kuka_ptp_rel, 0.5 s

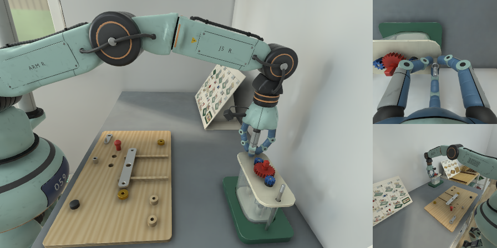R joints 4 59 39 0 78 -64, 685 -53 148, 0 0 -100, 51 86 0, 12, tips 0 -13 146, 13 7 146, -13 7 146. Torso joints 313. Base. Camera 439 -499 492, 9 86 -49, 100 -8 4

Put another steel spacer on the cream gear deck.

PTP_REL {A1 0.00, A2 -0.09, A3 0.15, A4 0.00, A5 -0.08, A6 0.00}
GRIP(23.4)
SET_thumb({thumb_x 0.0, thumb_y -8.1, thumb_z 0.2})
SET_index({index_x 5.9, index_y 3.4, index_z 0.2})
SET_middle({middle_x -5.9, middle_y 2.5, middle_z 0.2})
